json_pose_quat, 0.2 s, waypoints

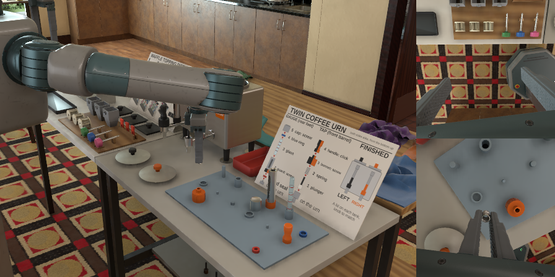R 526 -304 124, 0 0 -100, -74 -68 1, 15. L 420 472 431, 0 0 -100, 0 -100 0, 128. Base. Camera -402 -1267 790, 65 64 -41, 71 -71 1
{"right": {"position": [0.526, -0.304, 0.124], "rotation": [0.003, 0.916, -0.402, -0.001], "gripper": 0.015}, "left": {"position": [0.420, 0.472, 0.431], "rotation": [0.000, -1.000, -0.001, 0.001], "gripper": 0.128}, "base": [0.000, 0.000, 0.000]}

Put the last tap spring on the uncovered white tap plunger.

{"right": {"position": [0.559, -0.250, 0.147], "rotation": [0.000, 0.950, -0.311, 0.003], "gripper": 0.000}}
